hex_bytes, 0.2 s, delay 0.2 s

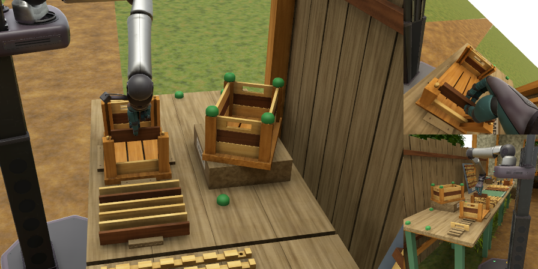R -212 785 1356, -1 100 0, -20 0 98, 5, tips 15 36 124, 24 57 125, 5 56 125, -10 43 56, -22 42 51. Base. Camera 977, 0 51 86, 100 -1 0

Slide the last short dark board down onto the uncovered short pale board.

7FD7FA947800800800FFF800800800800800800800800800800800800800800800800800800
